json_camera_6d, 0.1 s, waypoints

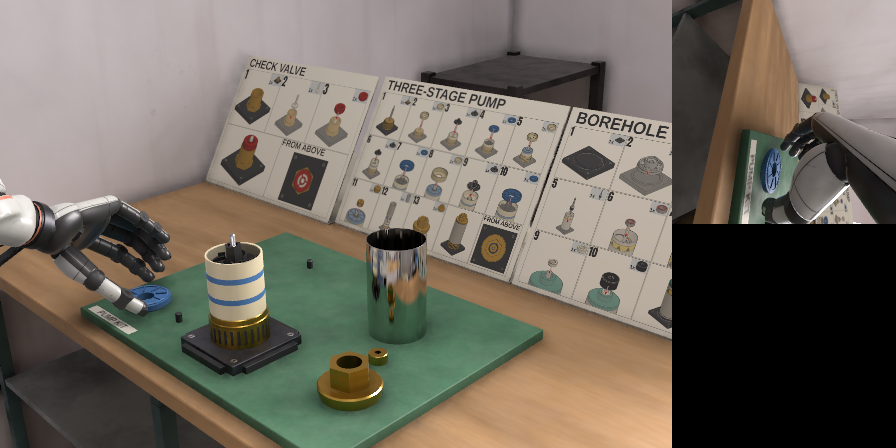R -299 96 1300, 72 61 33, -6 -43 90, 89, tips 21 11 176, 30 121 178, 6 121 178, -18 122 173, -39 126 155. Base. Camera 594, -4 -93 -36
{"arm": {"position": [-0.299, 0.096, 1.300], "rotation": [-0.694, 0.667, 0.273, -0.057, -0.428, 0.902], "gripper": 0.089, "thumb": [0.021, 0.011, 0.176], "index": [0.030, 0.121, 0.178], "middle": [0.006, 0.121, 0.178], "ring": [-0.018, 0.122, 0.173], "little": [-0.039, 0.126, 0.155]}, "base": [0.000, 0.000, 0.000]}

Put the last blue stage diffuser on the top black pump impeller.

{"arm": {"position": [-0.298, 0.101, 1.302], "rotation": [-0.698, 0.661, 0.276, -0.046, -0.426, 0.904], "gripper": 0.089, "thumb": [0.021, 0.011, 0.176], "index": [0.030, 0.122, 0.178], "middle": [0.006, 0.121, 0.178], "ring": [-0.018, 0.122, 0.173], "little": [-0.039, 0.125, 0.155]}, "base": [0.000, 0.000, 0.000]}
